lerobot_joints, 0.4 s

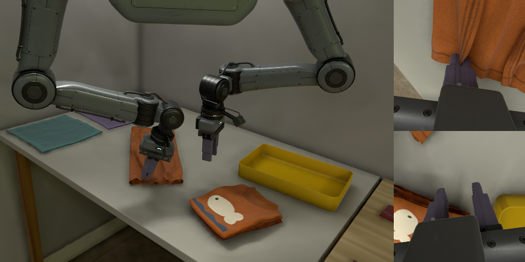R joints -12 39 -57 124 -61 -80 70, 83 -130 99, 0 -1 -100, 82 -58 0, 35. L joints 0 21 -81 99 -8 -97 84, 99 61 29, 3 33 -94, -9 -94 -33, 3. Torso joints 616. Base. Camera -877 160 612, 89 -23 -40, -22 -97 6
{"right_j1.pos": -12.2, "right_j2.pos": 38.9, "right_j3.pos": -56.8, "right_j4.pos": 124.0, "right_j5.pos": -60.5, "right_j6.pos": -79.6, "right_j7.pos": 69.5, "right_grip.pos": 38, "left_j1.pos": 0.3, "left_j2.pos": 20.8, "left_j3.pos": -80.9, "left_j4.pos": 98.8, "left_j5.pos": -8.3, "left_j6.pos": -97.0, "left_j7.pos": 84.2, "left_grip.pos": 3, "t1.pos": 615.5, "forward.pos": 0.0, "left.pos": 0.0, "turn_left.pos": 0.0}

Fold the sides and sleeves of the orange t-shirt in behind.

{"right_j1.pos": -12.2, "right_j2.pos": 38.9, "right_j3.pos": -56.8, "right_j4.pos": 124.0, "right_j5.pos": -60.5, "right_j6.pos": -79.5, "right_j7.pos": 69.6, "right_grip.pos": 38, "left_j1.pos": 0.4, "left_j2.pos": 19.9, "left_j3.pos": -81.0, "left_j4.pos": 98.0, "left_j5.pos": -8.3, "left_j6.pos": -97.7, "left_j7.pos": 84.2, "left_grip.pos": 19, "t1.pos": 615.5, "forward.pos": 0.0, "left.pos": 0.0, "turn_left.pos": 0.0}
